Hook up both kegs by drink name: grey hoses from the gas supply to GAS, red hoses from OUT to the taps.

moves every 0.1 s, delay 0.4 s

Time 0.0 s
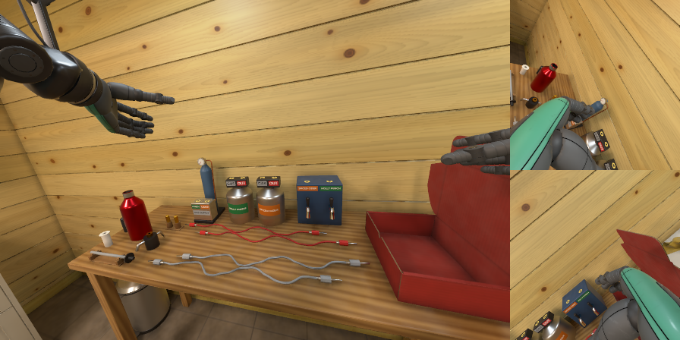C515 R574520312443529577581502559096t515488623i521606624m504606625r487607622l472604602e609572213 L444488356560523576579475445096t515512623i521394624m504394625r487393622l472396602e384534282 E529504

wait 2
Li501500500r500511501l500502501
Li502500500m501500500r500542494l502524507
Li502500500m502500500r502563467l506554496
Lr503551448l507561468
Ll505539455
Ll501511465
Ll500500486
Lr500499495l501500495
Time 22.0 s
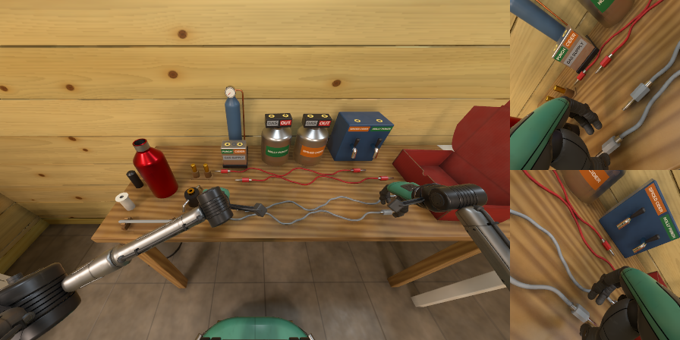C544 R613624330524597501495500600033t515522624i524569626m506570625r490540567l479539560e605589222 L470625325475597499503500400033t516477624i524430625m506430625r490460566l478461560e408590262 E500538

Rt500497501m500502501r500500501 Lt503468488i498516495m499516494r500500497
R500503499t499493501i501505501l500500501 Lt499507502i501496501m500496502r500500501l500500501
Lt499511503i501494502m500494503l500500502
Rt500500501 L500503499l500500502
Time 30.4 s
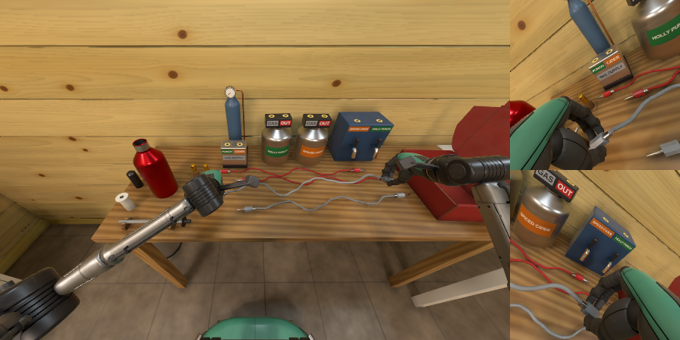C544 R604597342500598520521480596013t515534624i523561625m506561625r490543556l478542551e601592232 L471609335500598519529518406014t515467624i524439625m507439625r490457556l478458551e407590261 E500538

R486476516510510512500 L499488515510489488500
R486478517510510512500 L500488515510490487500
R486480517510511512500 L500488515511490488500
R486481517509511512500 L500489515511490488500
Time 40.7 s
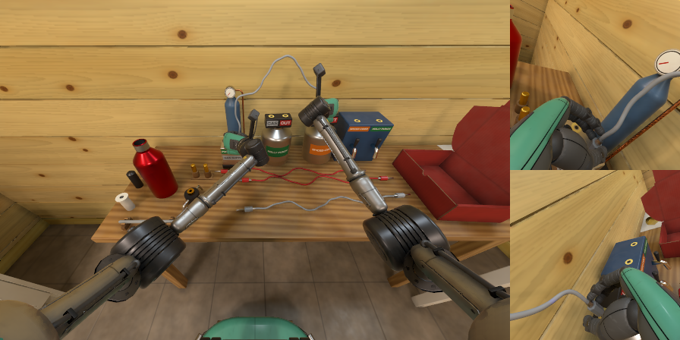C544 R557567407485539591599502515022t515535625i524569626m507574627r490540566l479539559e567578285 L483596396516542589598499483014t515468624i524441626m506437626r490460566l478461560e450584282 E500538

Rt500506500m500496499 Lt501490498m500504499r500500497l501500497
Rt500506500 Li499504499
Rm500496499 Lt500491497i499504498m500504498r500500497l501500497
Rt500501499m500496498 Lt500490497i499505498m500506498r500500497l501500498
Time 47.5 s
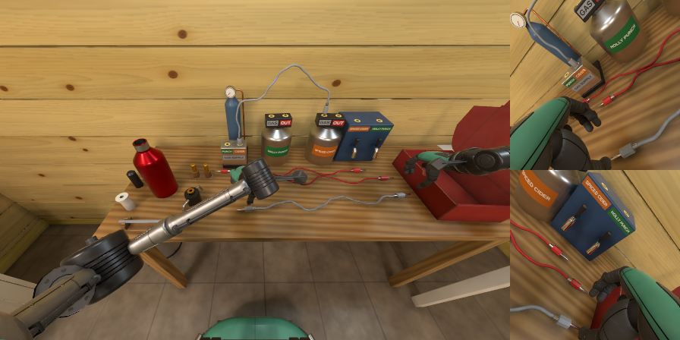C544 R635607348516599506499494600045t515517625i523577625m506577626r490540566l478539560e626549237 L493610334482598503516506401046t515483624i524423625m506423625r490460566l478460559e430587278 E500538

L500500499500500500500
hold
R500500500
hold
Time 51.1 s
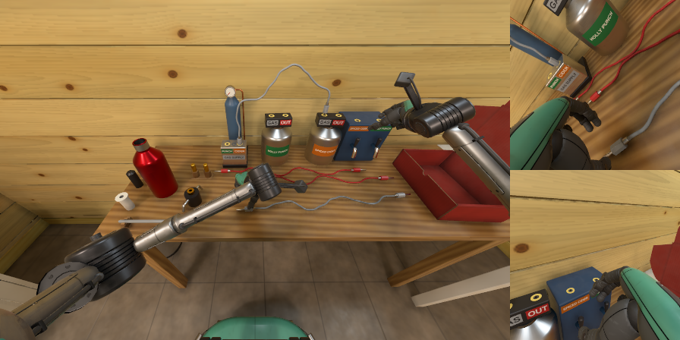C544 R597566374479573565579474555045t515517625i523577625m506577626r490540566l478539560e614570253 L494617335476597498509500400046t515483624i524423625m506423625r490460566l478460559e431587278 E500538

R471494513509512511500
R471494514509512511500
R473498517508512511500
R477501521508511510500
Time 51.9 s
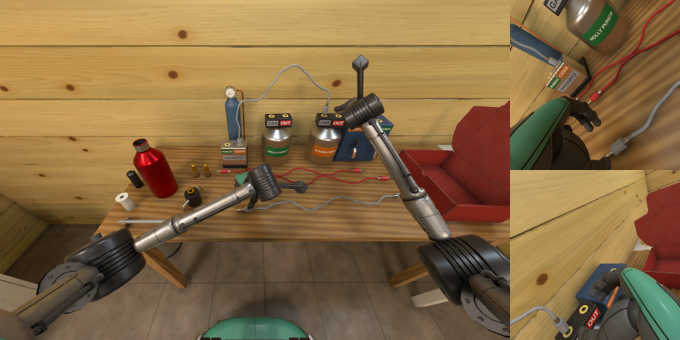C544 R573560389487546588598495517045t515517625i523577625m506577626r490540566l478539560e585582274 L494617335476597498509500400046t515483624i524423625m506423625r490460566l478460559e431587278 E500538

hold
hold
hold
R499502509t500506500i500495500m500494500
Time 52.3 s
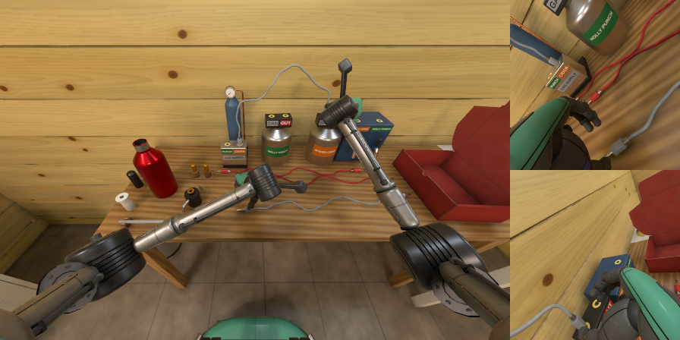C544 R570562395490541591599500511045t515517625i523577625m506577626r490540566l478539560e579582278 L494617335476597498509500400046t515483624i524423625m506423625r490460566l478460559e431587278 E500538

R497504517i500490500m500489500
R496506522m500494500e491490512
R497507522t500505500i500495500m500494500e491489512
R498506519t499505500i500498500e491491511
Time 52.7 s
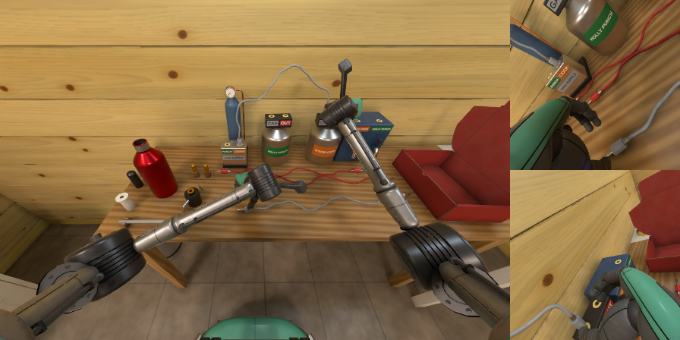C544 R570563396490540591599500512043t515518625i523576625m506576626r490540566l478539560e579581279 L494617335476597498509500400046t515483624i524423625m506423625r490460566l478460559e431587278 E500538

R498506514t500501499m500498499e492493508
R499504507t500507498i500496499m500496498r500500499l501501499
R499500502t500502500i501500500m501500500r501500500l501500500
Rm500501500
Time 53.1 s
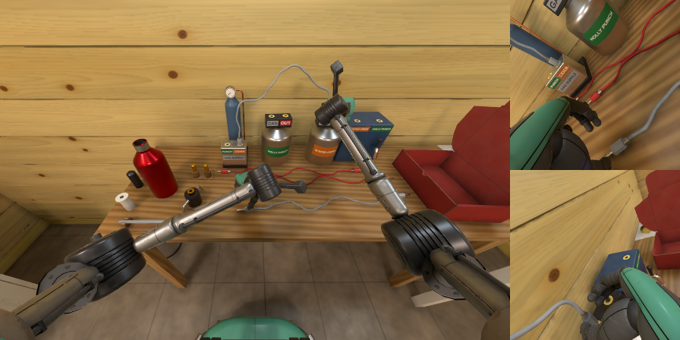C544 R569566405489541591599500512027t515525625i523567625m506567626r490540566l478539560e575577283 L494617335476597498509500400046t515483624i524423625m506423625r490460566l478460559e431587278 E500538

Ri500502501m500502501r500500501
Rt500501500i500498500m500498500
Rt500505500i500495500m500496500
Ri500494500m500495500
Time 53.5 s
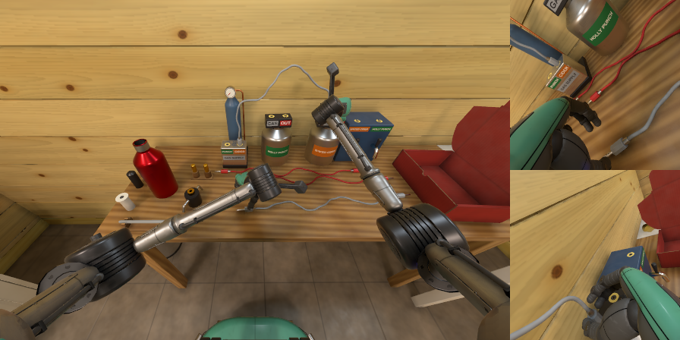C544 R568567407489540591599500512024t515528624i524566625m506566625r491540566l479539560e573576285 L494617335476597498509500400046t515483624i524423625m506423625r490460566l478460559e431587278 E500538

Rt500505500i500495500m500495500
Rt500505500i500495500m500495500
Ri500494500m500495500
R500500500t500499500i500495500m500501500
Ri500494500
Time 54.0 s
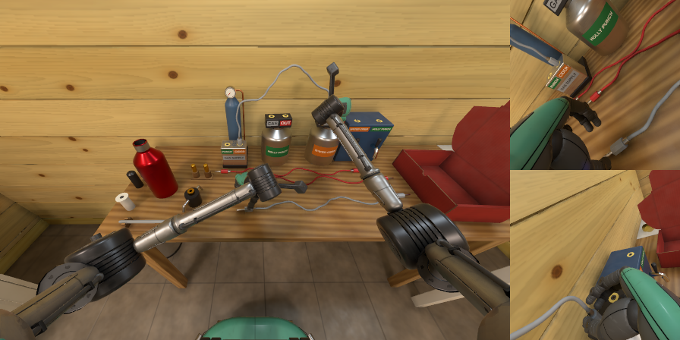C544 R569567407489540591599500512014t515532625i524561626m506561625r490540566l479539560e573576284 L494617335476597498509500400046t515483624i524423625m506423625r490460566l478460559e431587278 E500538

Rt500505499i499498500m500497499
Rt500512497i499496498m500493498r500500498l500501498
Rt500513497r500500497l501500497
Rt500513496i499495497m499493497r500500497l501500497
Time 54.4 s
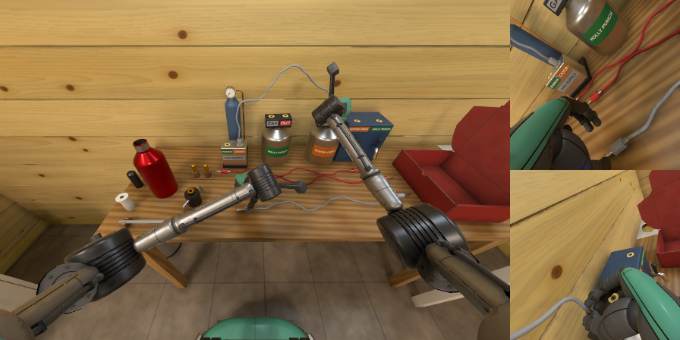C544 R569567407490540591599500512011t516533625i524555626m507561626r490540566l479539560e573576285 L494617335476597498509500400046t515483624i524423625m506423625r490460566l478460559e431587278 E500538

Rt500514496i498494498m499492497r500500497l501500497
Ri498494498r500500497
R500501500t501514495r500500497l500500498
R500505500t501515495i499493498m499491497r500500497l500500498
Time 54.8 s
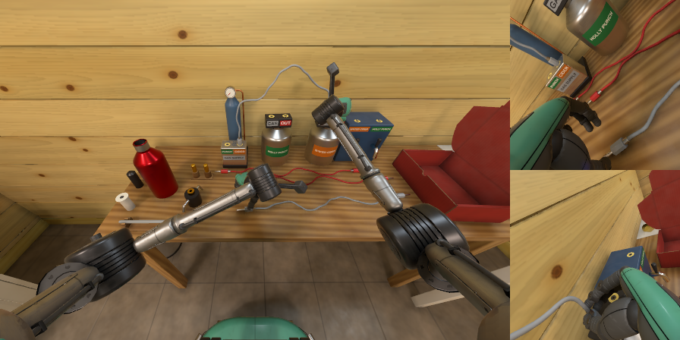C544 R569567407489541591599500512007t516535625i524555625m507560626r490540564l479539557e573576284 L494617335476597498509500400046t515483624i524423625m506423625r490460566l478460559e431587278 E500538

R500510500l500500498
R500514500t501517494i498492497m499490496r500501497l500501498
R501519501t500519493i497491496m500489495l500501498
R501522502
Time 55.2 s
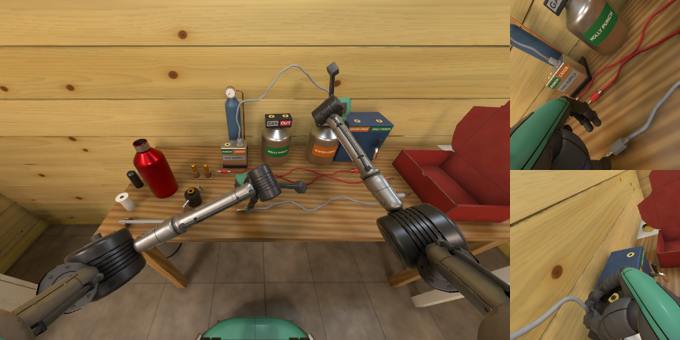C544 R569567407489540591599500512007t516536625i524555626m506560626r490540560l479539554e573576285 L494617335476597498509500400046t515483624i524423625m506423625r490460566l478460559e431587278 E500538

R501524502i498490496r500501499l500501499
R500526503
R500525503
R500518503r499501499l500501499
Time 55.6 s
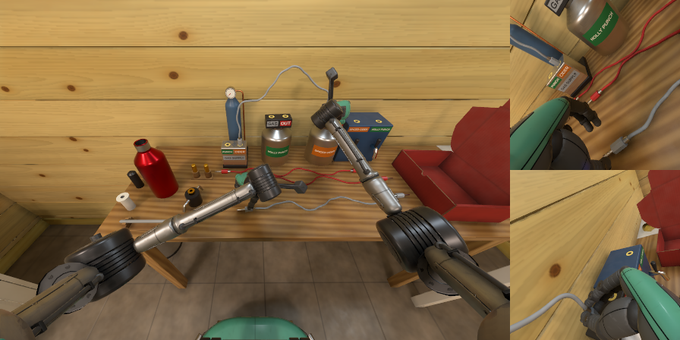C544 R569569408489538592599499512007t523536624i524556626m507559625r490540557l479540552e574578284 L494617336476597498509500400046t515483624i524423625m506423625r490460566l478460559e431587279 E500538

hold
hold
R500508504
R500501504
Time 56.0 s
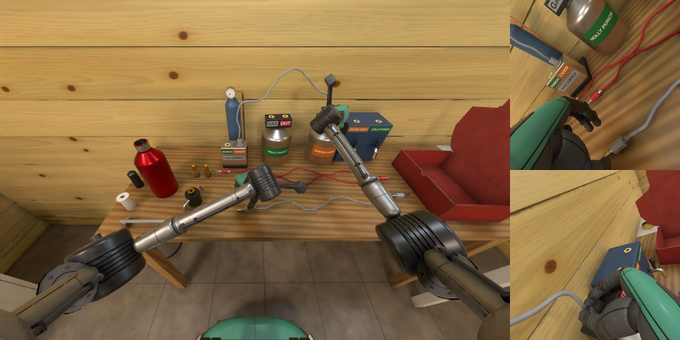C544 R569572408489538592599499512006t525536624i525556626m507559625r490541557l478541551e573579284 L494617336476597498509500400046t515483624i524423625m506423625r490460566l478460559e431587279 E500538

R498500504
R496500503
R494501502
R492501502
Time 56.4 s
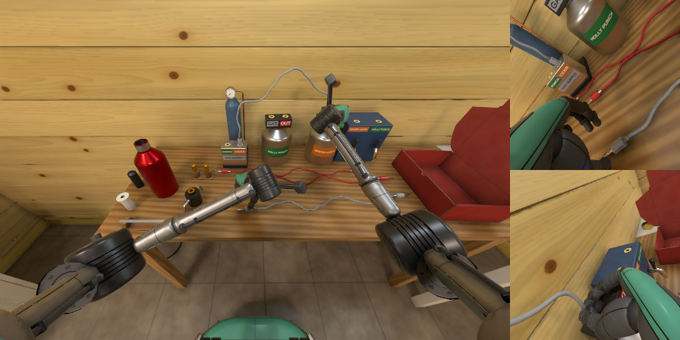C544 R569571407490540591599500512006t523536624i525556626m507559625r490542556l478542551e573578284 L494617335476597498509500400046t515483624i524423625m506423625r490460566l478460559e431587279 E500538

R489501502
R488501502
hold
hold
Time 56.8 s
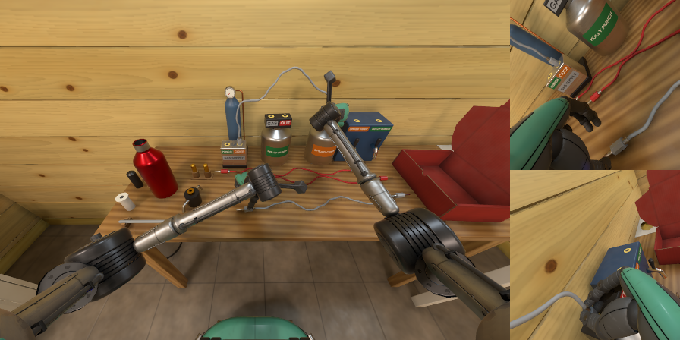C544 R568571407490540591599500511006t523537624i524556626m507559626r490542556l478542551e572578284 L493617335476597498509500400046t515483624i524423625m506423625r490460566l478460559e431587279 E500538

R494502501
hold
Rt495516494m499490496r500501500
R496501501t493502500i499503501m499502500r500500501l500499501
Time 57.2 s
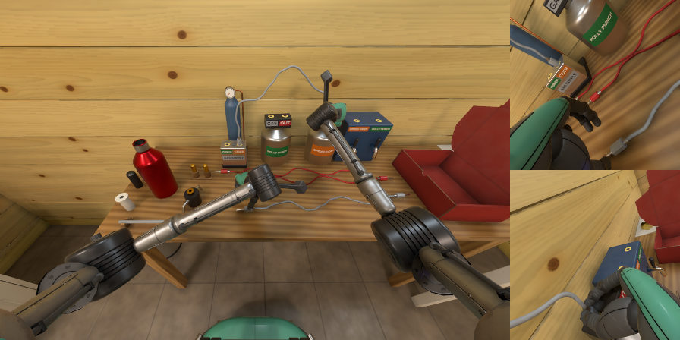C544 R566571407490540591599500511006t522537624i524557626m507560626r490542556l478542551e571578284 L493617335476597498509500400046t515483624i524423625m506423625r490460566l478460559e431587279 E500538

R499500501t492473503i502527503m500527503r500499506l501498505
R500500501t493452500i501543499m500543500r500497506l500499506
R501499501t497453497i499541496m500539498r500499507l501498507e504498501
R503496495t500473495e508501498
R504494487r500501503
R505493478t500497499m500501499r500500502
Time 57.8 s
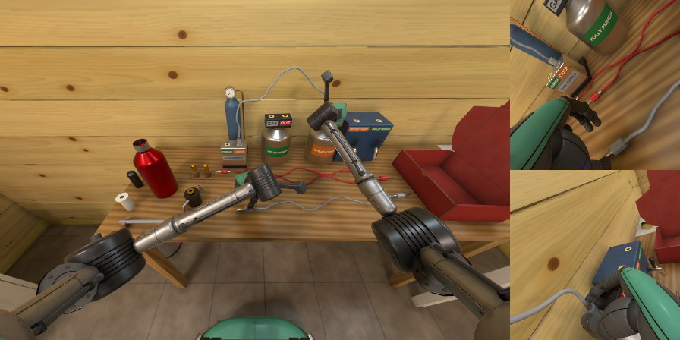C544 R566571407490541591599500511035t516525627i525573629m507576628r490541560l478540554e571578284 L494617335476597498509500400046t515483624i524423625m506423625r490460566l478460559e431587279 E500538

R505490472
R506491469501500500500
R506495469
R507504471e517511479
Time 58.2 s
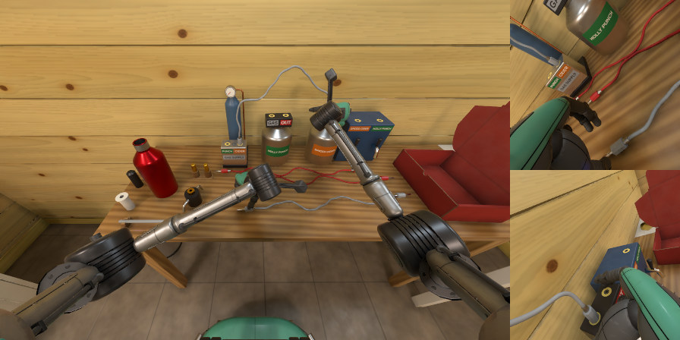C544 R568569402489540591599500512096t515488623i524606624m506607625r490540565l479539559e575580281 L494617335476597498509500400046t515483624i524423625m506423625r490460566l478460559e431587278 E500538

R506514474e516511478
R505523481501500500500e512511478
R504529487
R504530491
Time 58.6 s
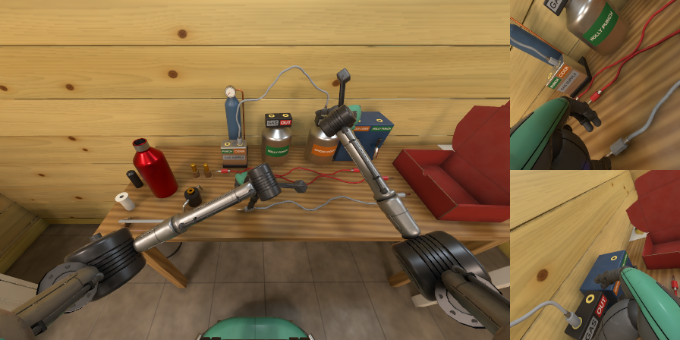C544 R570567391489540591599500512096t515488623i524606624m506606625r490540566l479539559e580584275 L494617335476597498509500400046t515483624i524423625m506423625r490460566l478460559e431587278 E500538

R504532492
R504532492
R503532492501500500500e505507485
R503531493
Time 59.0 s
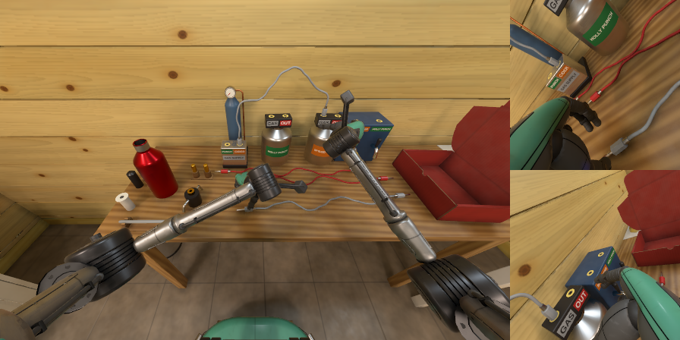C544 R572579383489539591599500512096t515488623i524606624m506606625r490540566l479539559e586590264 L494617335476597498509500400046t515483624i524423625m506423625r490460566l478460559e431587278 E500538

R504532494
R503531497
R503529499
R502524502
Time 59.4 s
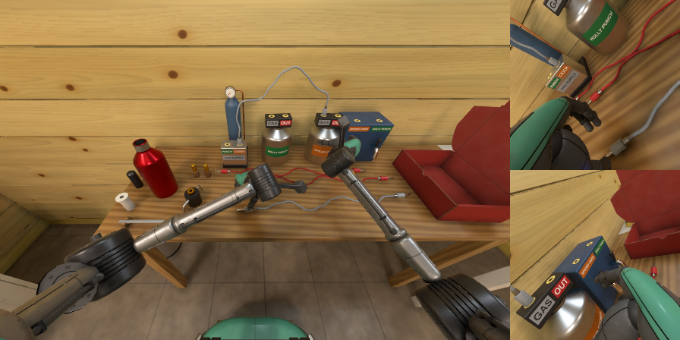C544 R574592380489538592599500512096t515488623i524606624m506606625r490540566l479539559e587593257 L494617335476597498509500400046t515483624i524423625m506423625r490460566l478460559e431587278 E500538

R502522504e498500500
R502519507501500500500
R503518509
R502516511
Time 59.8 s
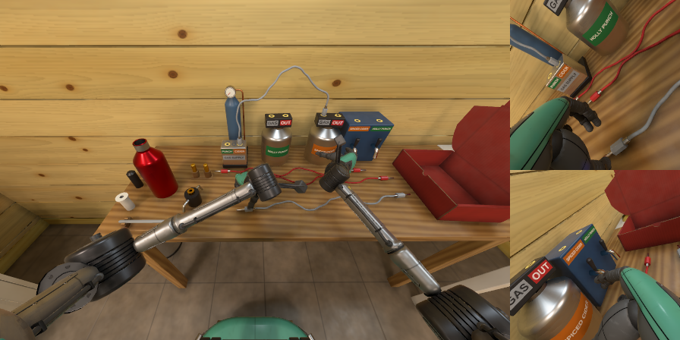C544 R575604379489538592599500512096t515488623i524606624m506606625r490540566l479539559e586596254 L494617335476597498509500400046t515483624i524423625m506423625r490460566l478460559e431587278 E500538

R501512511
R501508510
R501505509
R501503510
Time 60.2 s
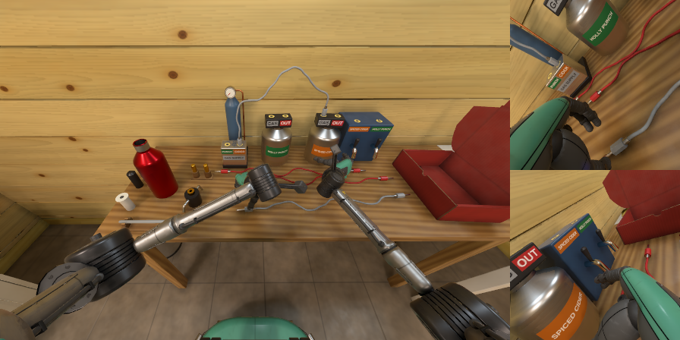C544 R576612383489537592599500512096t515488623i524606624m506606625r490540566l479539559e584596256 L494617335476597498509500400046t515483624i524423625m506423625r490460566l478460559e431587278 E500538

R501503510
R500502510
R500501510
R500500509
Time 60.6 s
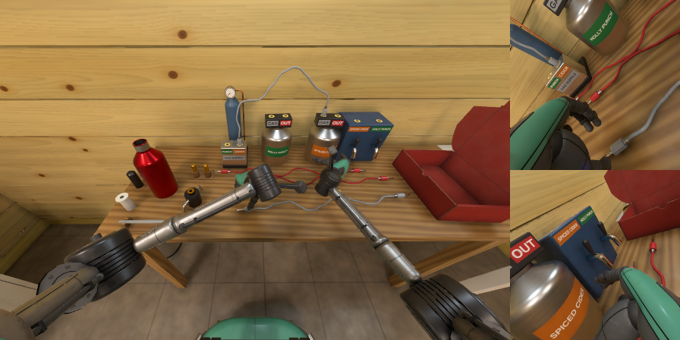C544 R576615387489537592599500512096t515488623i524606624m506606625r490540566l479539559e581595259 L494617335476597498509500400046t515483624i524423625m506423625r490460566l478460559e431587278 E500538

R500500508
R500501505
hold
hold
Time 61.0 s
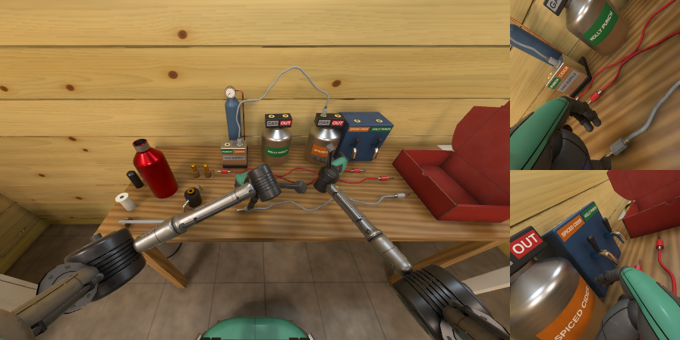C544 R576616392489537592599500512096t515488623i524606624m506606625r490540566l479539559e579594264 L494617335476597498509500400046t515483624i524423625m506423625r490460566l478460559e431587278 E500538

hold
hold
hold
hold
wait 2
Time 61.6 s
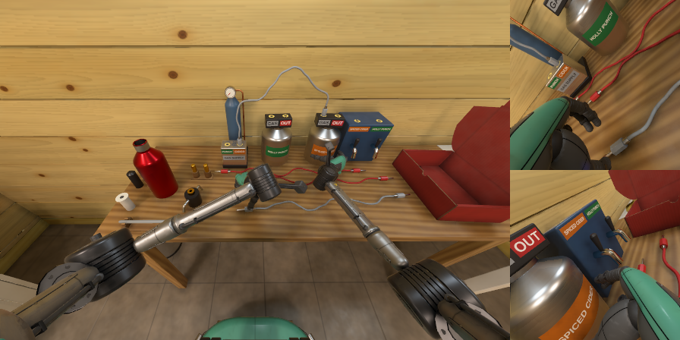C544 R577616393489537592599500512096t515488623i524606624m506606625r490540566l479539559e578593265 L494617335476597498509500400046t515483624i524423625m506423625r490460566l478460559e431587278 E500538

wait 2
R497499501
R494499502
R492500502
R491500501
R490500500
R489499500
R487499500i500496501e498500503
R486499501i500494502e497500503
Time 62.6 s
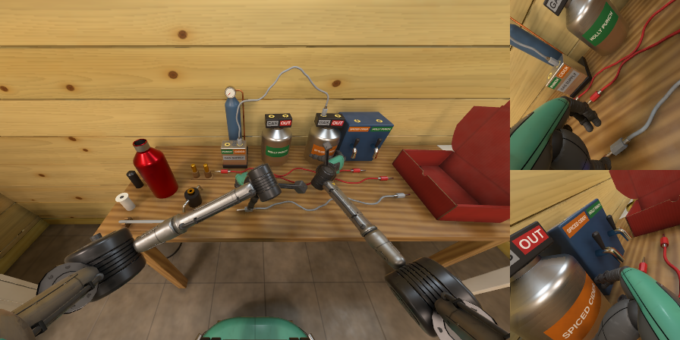C544 R574616394489537592599500512096t515488623i524606624m506606625r490540566l479539559e576594266 L494617335476597498509500400046t515483624i524423625m506423625r490460566l478460559e431587278 E500538

R485500501i500492503m500499501e495500502
R484499501i501489504m500497501
R483499502i501487505
R483499502i501484506m500493502
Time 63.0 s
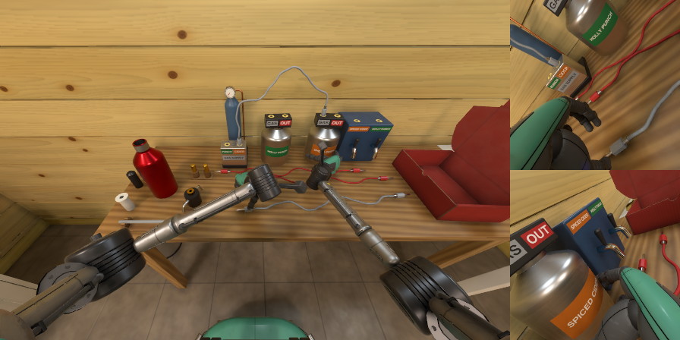C544 R570616394490537592599500511096t515488623i523612622m506608624r490540566l479539559e574594267 L493617335476597498509500400046t515483624i524423625m506423625r490460566l478460559e431587279 E500538

R483499503i501482506m500491502
R484499503i501479507m500489502
Ri501477508m500488503
Ri501476508m501487502
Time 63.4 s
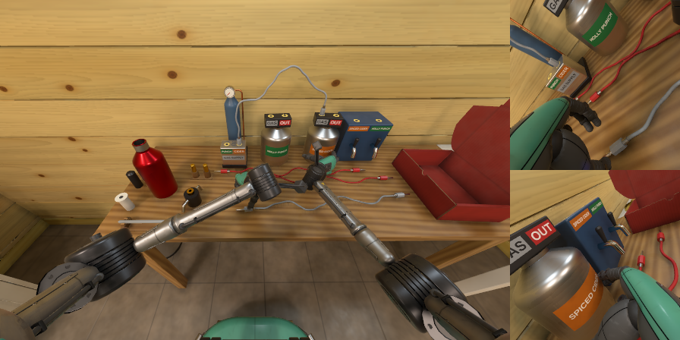C544 R566616394491537592600500509096t515488623i523616620m506613624r490540566l479539559e571594268 L493617335476597498509500400046t515483624i524423625m506423625r490460566l478460559e431587279 E500538

Ri501474508m501487502
R489500504i501475507m501488502
Ri501474507m501489502
R492500504
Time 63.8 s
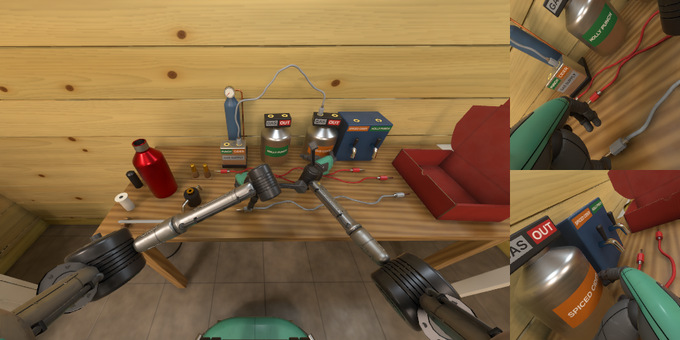C544 R564616394492538592600500509096t515488623i523615621m506612624r490540566l479539559e570594268 L493617335476597498509500400046t515483624i524423625m506423625r490460566l478460559e431587279 E500538

R499500503501495500500i500476506
R507500502502494501500
R514500501502495501500m500497500
R519500500503496500500i500485503m500504499
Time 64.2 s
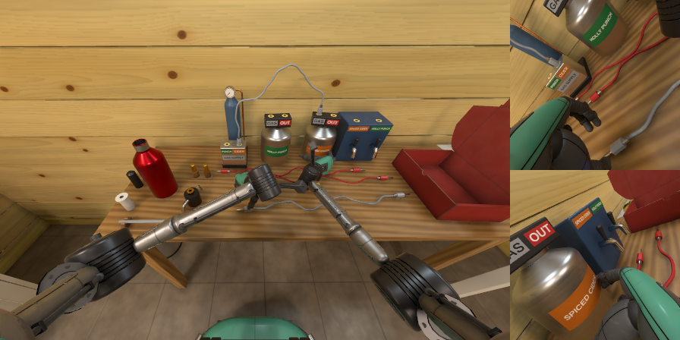C544 R564616393493537592600500508096t515488623i524609623m506605626r490540566l479539559e570594268 L493617335476597498509500400046t515483624i524423625m506423625r490460566l478460559e431587279 E500538

R521501501503496500500i500493501m500508498
R519501503502496501500i500501500m500507499
R513500506i500512498
R506500508501498500500i500516496m500502500
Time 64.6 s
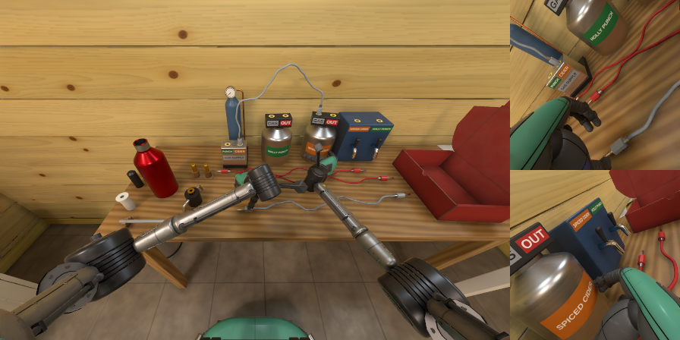C544 R568616393489535593599500512094t515488623i524595627m507598627r490540566l479539559e574594266 L494617335476597498509500400046t515483624i524423625m506423625r490460566l478460559e431587279 E500538

R502499510502499500500i500513496
R500500509i500509497
hold
R501499501500499500500
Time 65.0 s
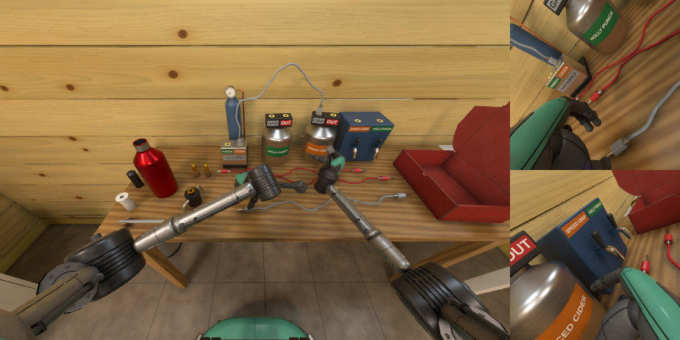C544 R575616394485532593599500516096t515487623i524592628m507605625r490540566l479539559e578594264 L494617335476597498509500400046t515483624i524423625m506423625r490460566l478460559e431587278 E500538

hold
R501500501m500502500
hold
Rm500504500
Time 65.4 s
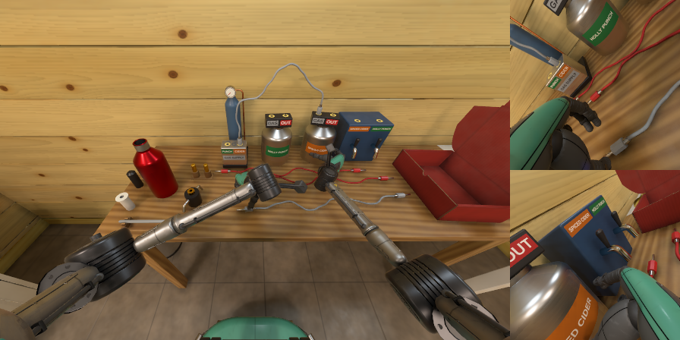C544 R576616397484531594599500517096t515488623i524602625m506605625r490540566l479539559e577593266 L494617335476597498509500400046t515483624i524423625m506423625r490460566l478460559e431587278 E500538

hold
R499500502
R496500505m501504499
R494500507
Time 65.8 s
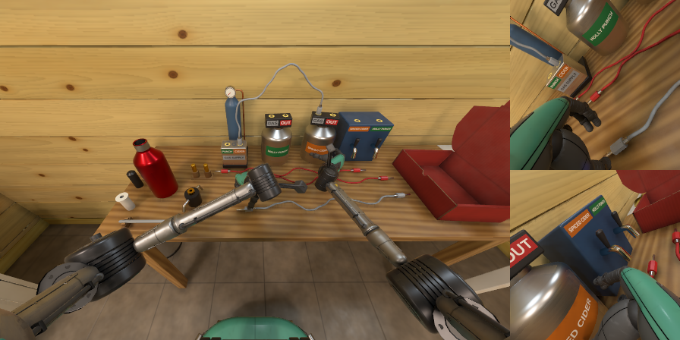C544 R576616397484531594599500517096t515488623i524602625m506605626r490540566l479539559e577593267 L494617335476597498509500400046t515483624i524423625m506423625r490460566l478460559e431587279 E500538

R492500507
R491500506
R489500505
R488500504m500498500e495497506
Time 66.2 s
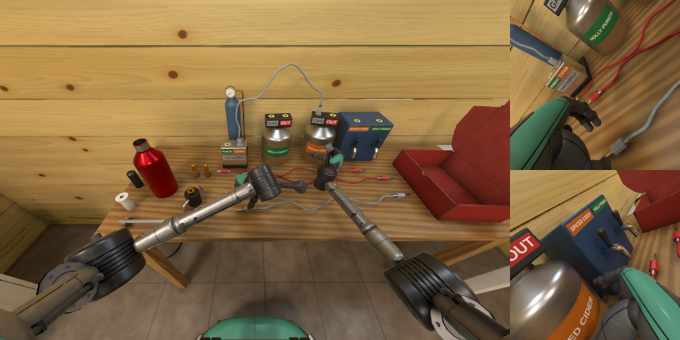C544 R574616399484531594599500517096t515487623i524603625m506607625r490540566l479539559e576592268 L494617335476597498509500400046t515483624i524423625m506423625r490460566l478460559e431587279 E500538

R486500503
R485500502m500498501
R483500502i501495502m500497501
R482499502i501493503m499494501
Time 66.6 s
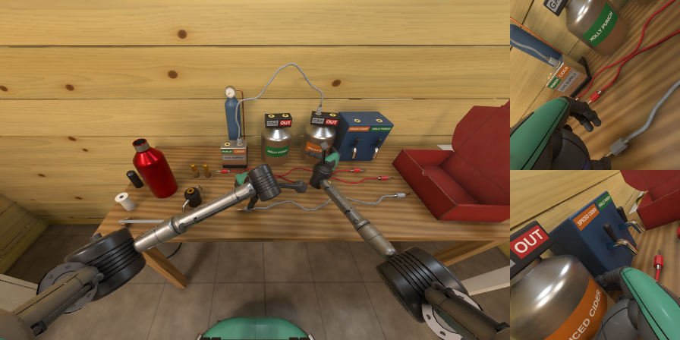C544 R571616400484531594599500517096t515487623i523608623m507609625r490540566l479539559e573591270 L494617335476597498509500400046t515483624i524423625m506423625r490460566l478460559e431587279 E500538

R480499501i501489504m499491501
R481499501i501486505m499489502
R482499501i501483506m499486503
Ri500480508m499483504
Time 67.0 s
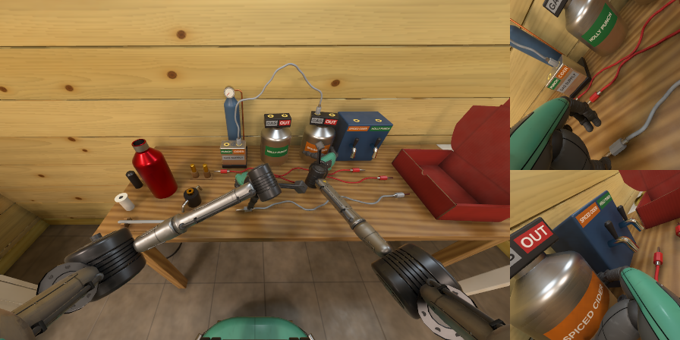C544 R568616401485531594599500515096t515487623i523614621m507613624r490540566l479539559e571591271 L493617335476597498509500400046t515483624i524423625m506423625r490460566l478460559e431587278 E500538

Ri500478508m500482504
Ri501476508m500480504
Ri501476508m500480504
Ri501475507m500481503
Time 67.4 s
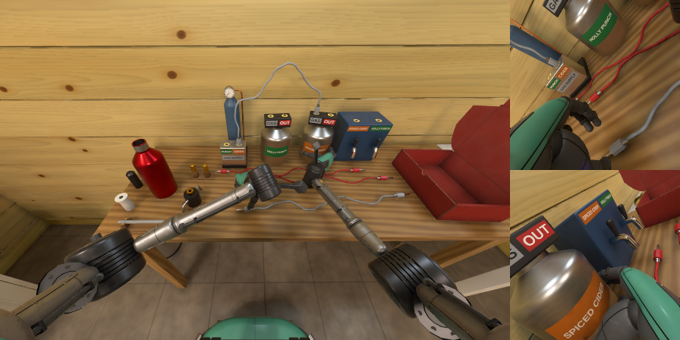C544 R566616400486531594599500515096t515487623i523616620m506615623r490540566l479539559e569591271 L493617335476597498509500400046t515483624i524423625m506423625r490460566l478460559e431587279 E500538

Ri500476507m499481502
Ri500476506
hold
R486500503i500478505
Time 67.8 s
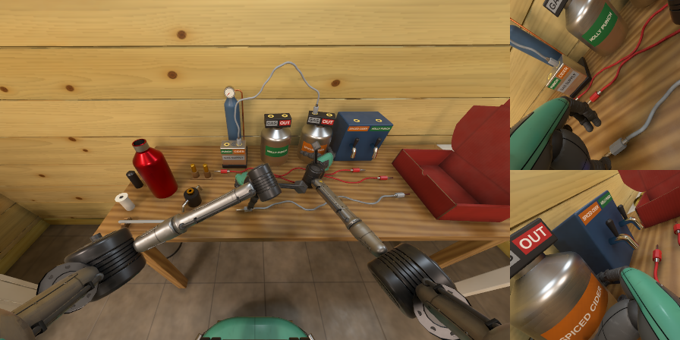C544 R566616400486531594599500514096t515487623i524610623m507608625r490540566l479539559e569591272 L493617335476597498509500400046t515483624i524423625m506423625r490460566l478460559e430587279 E500538

hold
Ri501479505
Rm500489501
Rm500490501
